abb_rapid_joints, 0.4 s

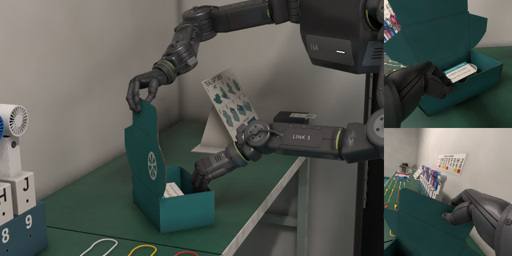R joints 77 41 -95 102 14 -38 106, 617 -55 1064, 32 49 -81, 93 -1 37, 0, tips 13 37 104, 17 46 105, 2 44 104, -11 42 103, -24 42 92. L joints 26 31 -60 100 7 -41 78, 497 17 876, 11 -50 -86, -99 2 -14, 0, tips 13 -33 104, 17 -41 105, 5 -41 105, -11 -40 103, -23 -41 92. Torso joints 829. Base. Camera 1061 1322 1369, -37 -90 -24, -92 39 -1
T_ROB_R: MoveAbsJ [77.2,41.2,-95.4,102.0,13.9,-37.6,106.0], vmax, fine, tool0;
T_ROB_R: g_MoveTo 0.0;
T_ROB_R: Set_thumb [13.4,36.8,103.5];
T_ROB_R: Set_index [17.0,45.5,105.3];
T_ROB_R: Set_middle [2.2,43.7,104.4];
T_ROB_R: Set_ring [-11.2,41.7,102.5];
T_ROB_R: Set_little [-23.9,42.4,92.0];
T_ROB_L: MoveAbsJ [25.6,31.3,-60.5,100.4,6.6,-40.6,77.7], vmax, fine, tool0;
T_ROB_L: g_MoveTo 0.0;
T_ROB_L: Set_thumb [13.4,-33.1,103.9];
T_ROB_L: Set_index [17.1,-41.5,105.2];
T_ROB_L: Set_middle [4.5,-41.2,104.7];
T_ROB_L: Set_ring [-11.0,-40.1,102.7];
T_ROB_L: Set_little [-23.1,-40.7,92.1];
Set_torso [828.5];
Set_base [0.0,0.0,0.0];

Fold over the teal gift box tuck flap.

T_ROB_R: MoveAbsJ [59.1,42.6,-85.9,105.6,-28.8,-41.6,120.2], vmax, fine, tool0;
T_ROB_R: Set_thumb [18.4,71.8,79.8];
T_ROB_R: Set_index [16.0,22.4,93.3];
T_ROB_R: Set_middle [4.2,35.0,99.5];
T_ROB_R: Set_ring [-9.3,34.3,98.8];
T_ROB_R: Set_little [-22.2,39.8,91.0];
T_ROB_L: MoveAbsJ [25.6,31.2,-60.3,100.4,6.5,-41.0,77.9], vmax, fine, tool0;
T_ROB_L: g_MoveTo 0.2;
T_ROB_L: Set_thumb [18.9,-70.1,80.1];
T_ROB_L: Set_index [15.7,-19.7,93.1];
T_ROB_L: Set_middle [4.1,-30.8,98.3];
T_ROB_L: Set_ring [-9.1,-33.5,99.2];
T_ROB_L: Set_little [-21.6,-38.5,91.2];
